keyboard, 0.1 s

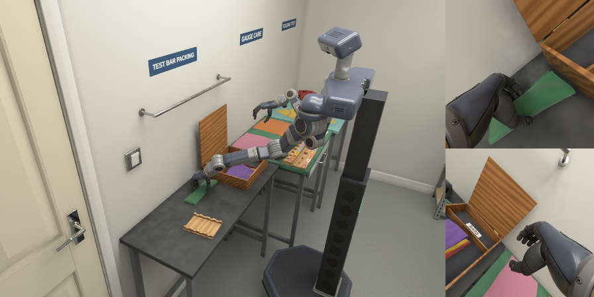R 241 754 1764, -30 95 6, -94 -31 17, 50, tips 15 14 124, 21 79 126, 4 79 125, -13 79 122, -28 81 109. L -107 1009 1398, -3 100 1, 85 3 -53, 50, tips 16 -4 124, 21 -69 125, 4 -69 125, -12 -66 121, -28 -65 109. Base. Camera 1831, 1 48 88, 100 -1 0

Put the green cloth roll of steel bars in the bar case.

L> r3 x39 thumb 0 3 1 index 0 -1 1 little 0 1 0
